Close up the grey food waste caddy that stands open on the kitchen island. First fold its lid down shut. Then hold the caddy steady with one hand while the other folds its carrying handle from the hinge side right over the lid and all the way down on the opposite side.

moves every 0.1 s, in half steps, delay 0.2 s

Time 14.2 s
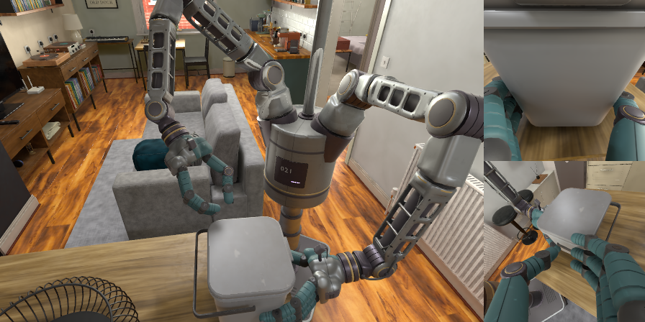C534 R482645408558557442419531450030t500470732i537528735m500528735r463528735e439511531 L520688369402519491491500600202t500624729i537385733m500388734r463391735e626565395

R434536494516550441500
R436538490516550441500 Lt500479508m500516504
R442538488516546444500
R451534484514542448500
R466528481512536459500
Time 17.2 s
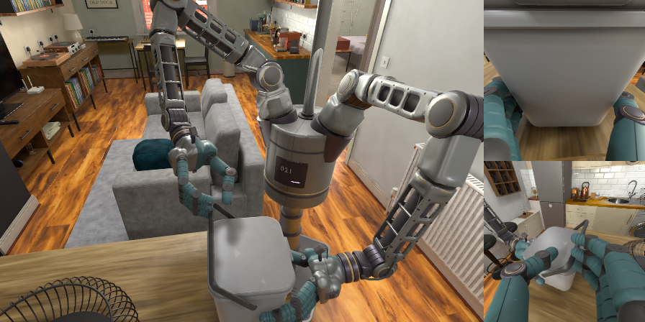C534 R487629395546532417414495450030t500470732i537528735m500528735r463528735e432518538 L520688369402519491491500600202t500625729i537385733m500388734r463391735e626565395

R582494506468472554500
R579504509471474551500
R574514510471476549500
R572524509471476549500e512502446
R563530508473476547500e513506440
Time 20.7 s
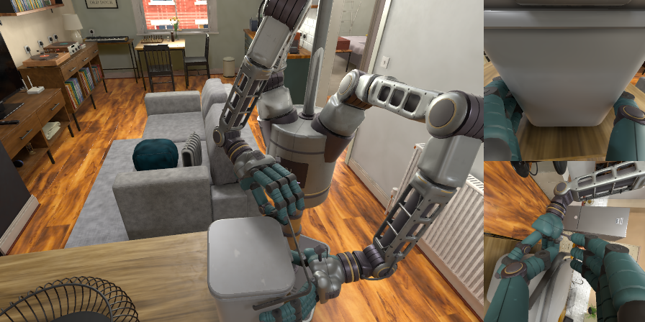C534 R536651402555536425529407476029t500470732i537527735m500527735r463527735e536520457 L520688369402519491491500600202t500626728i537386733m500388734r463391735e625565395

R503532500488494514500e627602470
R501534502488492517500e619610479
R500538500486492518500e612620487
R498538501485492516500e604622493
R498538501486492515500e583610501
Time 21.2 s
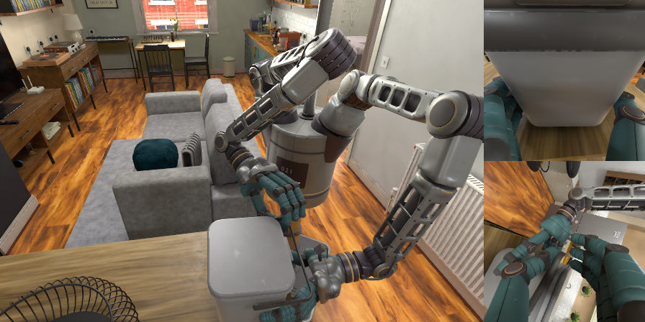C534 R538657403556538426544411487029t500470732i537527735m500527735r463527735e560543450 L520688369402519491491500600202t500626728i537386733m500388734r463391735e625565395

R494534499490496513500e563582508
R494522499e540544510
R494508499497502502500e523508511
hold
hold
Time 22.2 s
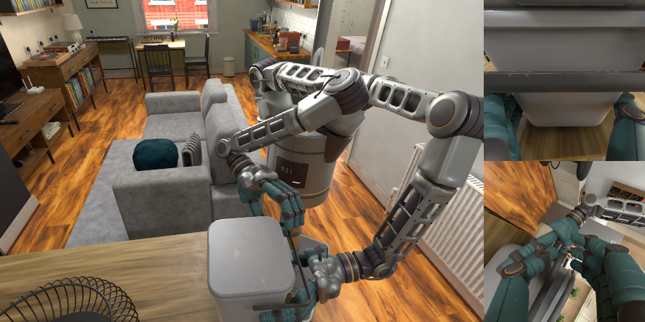C534 R538664403555538426553416496031t500469732i537528735m500528735r463528735e576567448 L520688369402519491491500600202t500626728i537386733m500389734r463391735e625565395

R504490509525518484500t500482500i500518500m500518500r500518500 Lt500501500i500499500m500498500r500498500
R507488510527518483500t500481500i500518500m500519500r500519500 L506500501t500502499i500498500m500498500r500498500
R508490511527516483500t500482500i500517500m500517500r500517500 L517500500t500502499i500497501m500497501r500497501
R511490512527514483500e531440542 L533500501t500505496i500491497m500490497r500489496
R514490512524510482500 L542500503t500508494i500488494m500486493r500484493
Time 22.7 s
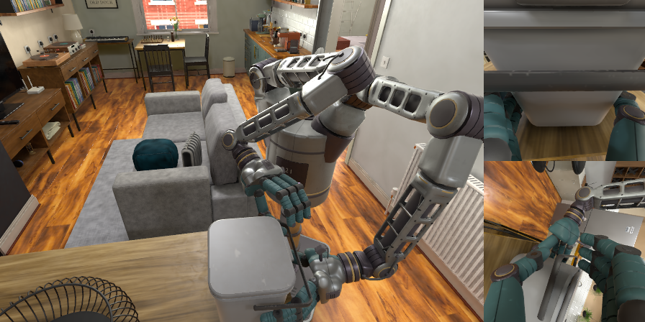C534 R540662406549546426538412472076t500447732i537551735m500551735r463551735e578554452 L521688369402519491491500600202t500629727i537382732m500385734r463388734e626565395

R518490514521504482500 L552500504t500512491i500485490m500485490r500482490
R522492516517500482500 L562498504t500514488i500488491m500488491r500486490
R526494518514496485500 L572494506i500488490m500487489r500486489
R530496520510492487500 L584490505t500505495
R530494520507490490500e513474518 L582486506t500501499m500493495
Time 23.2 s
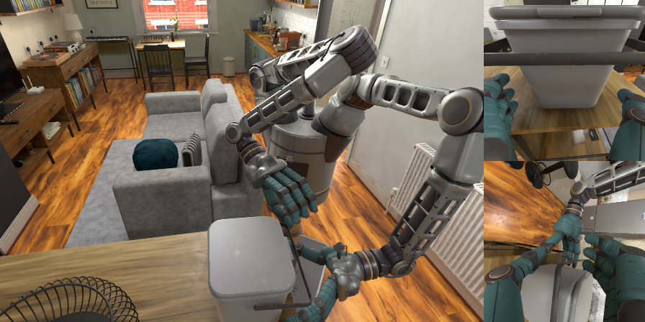C534 R547660411554551433521415452093t500438732i537559735m500559735r463559735e578541458 L538687371402520491491500600202t500642715i537364722m500366722r463366722e635562397

R529496519505490494500e497460520 L574482505
R522498516505490496500e498458521 L554480502
R513496510504492499500 L534482502
R504498505 L516488501
R500500500
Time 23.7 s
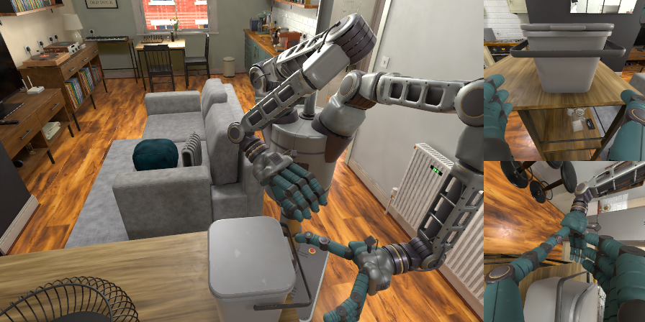C534 R554659416560551439520416449093t500438732i537559735m500559735r463559735e575535460 L556683372402520491490500600202t500644714i537359718m500359718r463359718e643557399

hold
hold
hold
L497500500
hold
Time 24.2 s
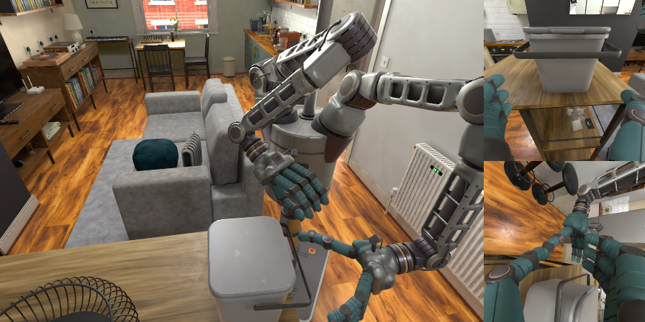C534 R555659416561552441521417448093t500438732i537559735m500559735r463559735e576534461 L557682372402519491491500600202t500644714i537359718m500359717r463359718e645556400

hold
hold
hold
hold
hold
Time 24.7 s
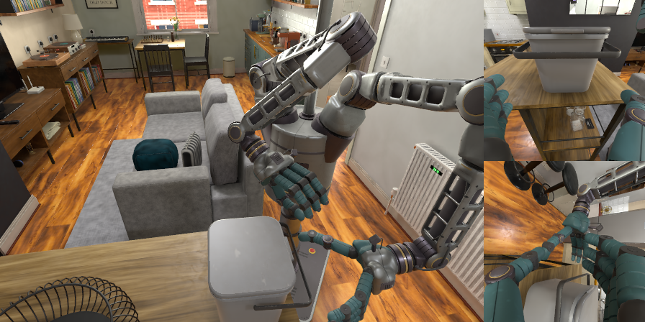C534 R555659416561552440521417449093t500438732i537559735m500559735r463559735e576534460 L557682372402519491491500600202t500644714i537359718m500359717r463359718e645556400

hold
hold
hold
hold
hold
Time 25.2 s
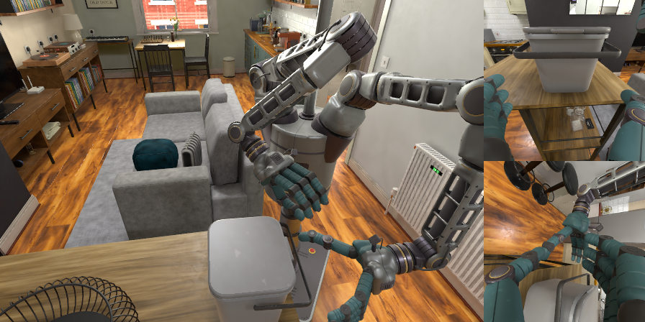C534 R555659416561552440521417449093t500438732i537559735m500559735r463559735e576534460 L557682372402519491491500600202t500644714i537359718m500359717r463359718e645556400

done
